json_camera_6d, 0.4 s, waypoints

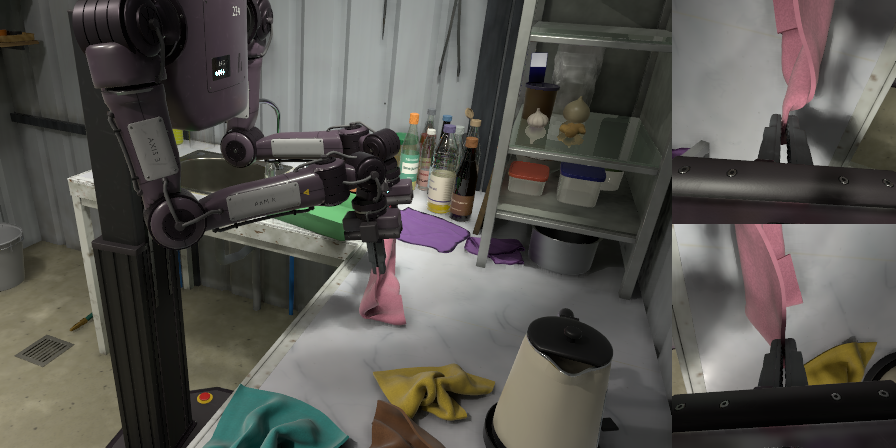R 89 89 1076, 16 92 36, 95 -5 -29, 3. L 136 16 1243, 16 92 36, -95 5 29, 6. Camera 676, 5 -91 -42
{"right": {"position": [0.089, 0.089, 1.076], "rotation": [0.251, -0.395, 0.883, 0.954, -0.053, -0.295], "gripper": 0.003}, "left": {"position": [0.136, 0.016, 1.243], "rotation": [-0.249, 0.391, -0.886, -0.955, 0.054, 0.292], "gripper": 0.006}}

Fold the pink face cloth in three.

{"right": {"position": [0.130, 0.059, 1.048], "rotation": [0.251, -0.399, 0.882, 0.930, -0.153, -0.333], "gripper": 0.000}, "left": {"position": [0.178, -0.016, 1.218], "rotation": [-0.249, 0.395, -0.884, -0.930, 0.158, 0.333], "gripper": 0.008}}
